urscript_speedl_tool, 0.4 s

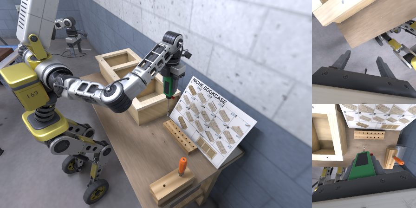R 65 456 627, 1 100 0, 73 -1 -68, 42. L -561 556 1174, -3 100 -4, -15 -5 -99, 78. Base. Camera 810, 0 66 75, 100 -1 0

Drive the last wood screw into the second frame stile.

speedl(in_tool([-0.011, -0.220, -0.001, 0.00, 0.00, 0.00]), a=5) # right
rq_move(181) # right
speedl(in_tool([0.000, 0.000, 0.000, 0.00, 0.00, 0.00]), a=5) # left
rq_move(75) # left
set_base([0.000, 0.000, 0.000])
